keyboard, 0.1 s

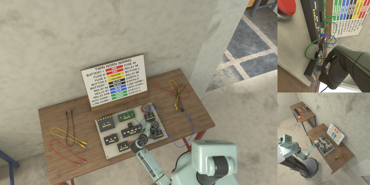R 171 1506 681, 79 58 22, -22 -7 97, 0, tips 22 43 128, 25 65 131, 8 54 75, -14 52 68. Base. Camera 1574, 2 83 56, 100 -3 0

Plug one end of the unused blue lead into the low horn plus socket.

> a1 s1 l1
